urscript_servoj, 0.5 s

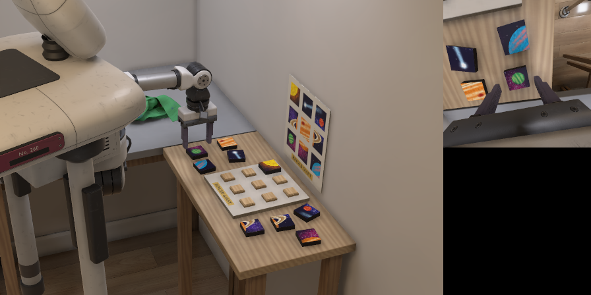R joints -68 93 95 83 87 86 91, 762 265 46, -1 1 -100, -96 28 1, 69. Torso joints 603. Camera -448 -1127 1126, 59 62 -51, 73 -68 2
servoj([-1.1844, 1.6155, 1.6571, 1.4458, 1.5228, 1.5019, 1.5934])
rq_move(95)
set_torso([0.603])

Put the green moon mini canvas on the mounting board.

servoj([-1.1816, 1.5834, 1.6864, 1.4412, 1.5503, 1.4687, 1.5927])
